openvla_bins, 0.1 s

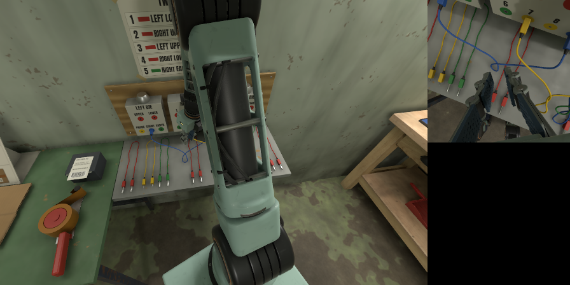R -109 -19 798, -21 47 86, 72 -52 46, 23. Camera 750, 0 -67 -74

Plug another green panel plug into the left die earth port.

124 135 121 129 106 104 42
